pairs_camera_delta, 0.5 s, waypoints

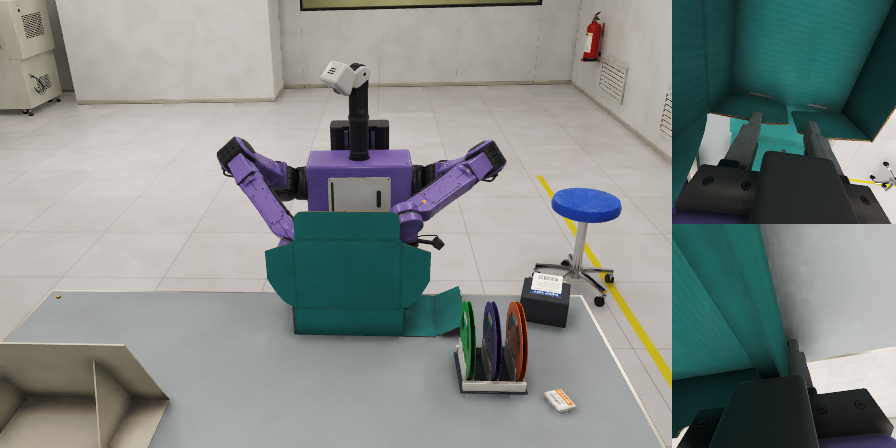R -95 205 1738, 5 73 68, -100 -1 8, 14. L 181 175 1635, 3 89 45, 4 -45 89, 55. Base. Camera 1744, -3 -91 -42

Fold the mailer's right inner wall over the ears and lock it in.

R: position x=+1 y=+20 z=+9 rotation rx=+0.8 ry=+0.0 rz=-0.1 grip=-5 | L: position x=+0 y=+7 z=+2 rotation rx=+0.9 ry=+0.0 rz=-0.1 grip=+1 | base forward=+0 left=+0 turn_left=+0.0
